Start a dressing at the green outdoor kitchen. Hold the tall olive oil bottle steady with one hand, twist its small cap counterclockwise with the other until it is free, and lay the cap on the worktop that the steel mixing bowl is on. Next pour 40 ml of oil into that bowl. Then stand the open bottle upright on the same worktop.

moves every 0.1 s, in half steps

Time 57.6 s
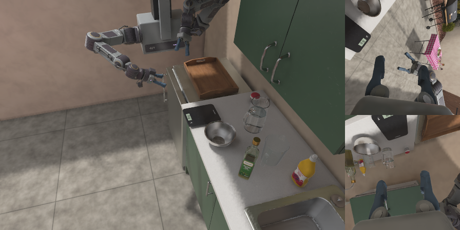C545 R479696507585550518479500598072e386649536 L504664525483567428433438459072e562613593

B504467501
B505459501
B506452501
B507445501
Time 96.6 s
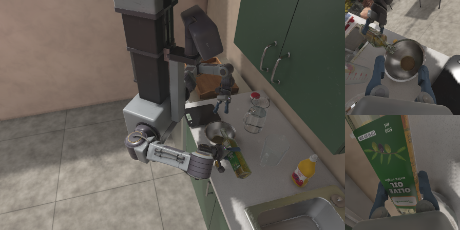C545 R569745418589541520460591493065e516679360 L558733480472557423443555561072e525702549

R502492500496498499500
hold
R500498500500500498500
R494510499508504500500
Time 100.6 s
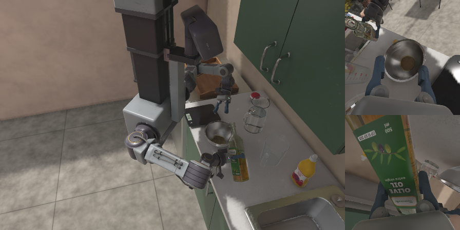C545 R572742413589526536457570557065e513683353 L558733480472557423443555561072e525702549

R529480480577498506500
R531484481578494510500
R533488481577492512500
R535494482577490514500
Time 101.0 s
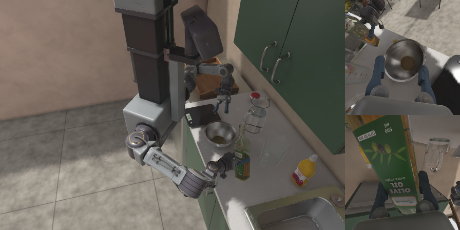C545 R577739410587512548451536580065e509690349 L558733480472557423443555561072e525702549

R536508480572488517500
R533520481566486516500
R524530485546490513500
R514534491
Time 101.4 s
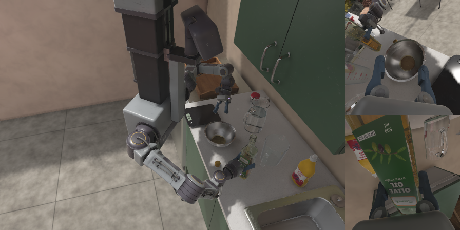C545 R582743407583501556444503583065e507700349 L558733480472557423443555561072e525702549

R507528497510498502500e492538506
R502520499504500501510e495526505
R500512500
R500504498502500500500
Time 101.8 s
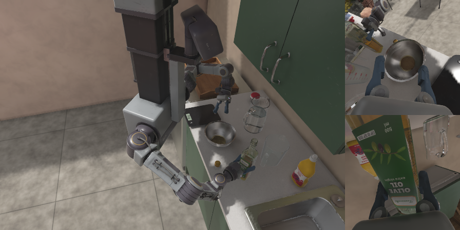C545 R583746407583500556444500583068e507705350 L558733480472557423443555561072e525702549

R500504500
hold
hold
hold
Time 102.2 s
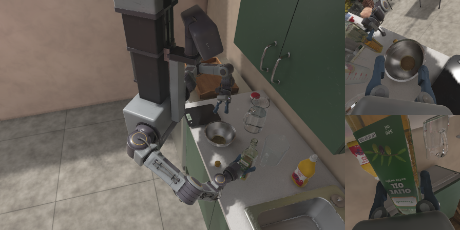C545 R583746407583500556444500583072e507705350 L558734480472557423443555561072e525702549

hold
hold
R497498497
R489498493
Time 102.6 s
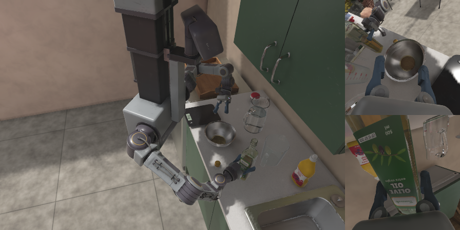C545 R583746407583500556444500583072e506705350 L558733480472557423443555561072e525702549

R476492482
R457488471498500501500
R440478459494500509500
R428468450488500518500
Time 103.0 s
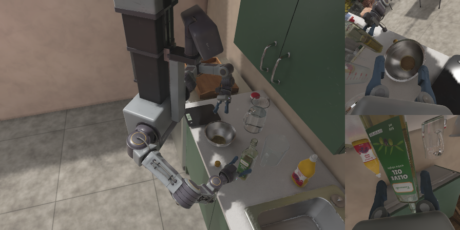C545 R575744402583503556444500583072e504701345 L558733480472557423443555561072e525702549

R428458450478500532500
R432448455471498546500
R441440463465498553500
R446438469465498553500
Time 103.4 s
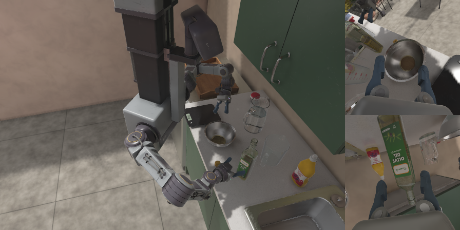C545 R565735395578531554443499582072e496678336 L558733480472557423443555561072e524702549

R455448473470500542500e446356510
R466460478479502528500e456400512
R480476487488502516500e473444510
Re488472507
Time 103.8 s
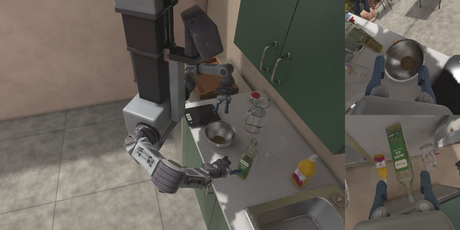C545 R560729392572549549444500583072e489658338 L558734480472557423443555561072e525702549

hold
hold
hold
hold
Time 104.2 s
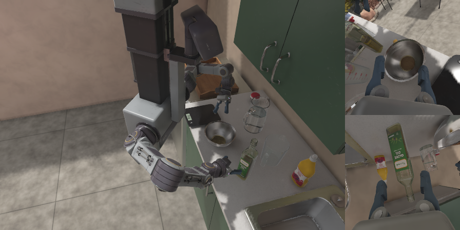C545 R559729392572550549444500583072e489657338 L558733480472557423443555561072e525702549

hold
hold
hold
hold
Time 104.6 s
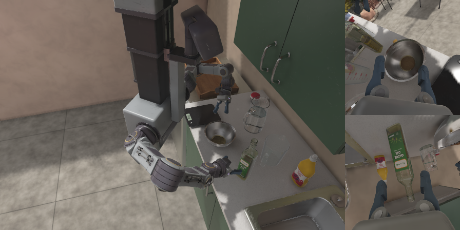C545 R559729392572550549444500583072e489657338 L558733480472557423443555561072e525702549

hold
hold
hold
hold
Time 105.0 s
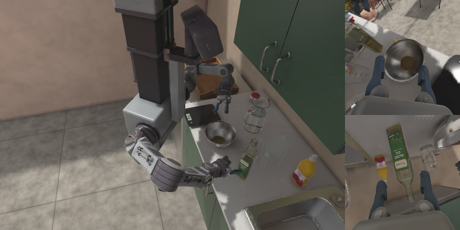C545 R559729392572550549444500583072e489657338 L558733480472557423443555561072e525702549

hold
hold
hold
hold
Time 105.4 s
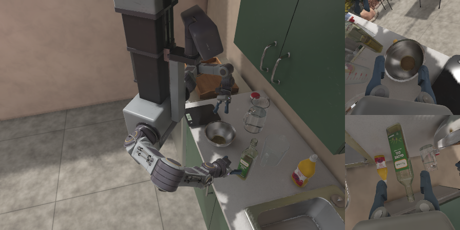C545 R559729392572550549444500583072e489657338 L558733480472557423443555561072e525702549

done
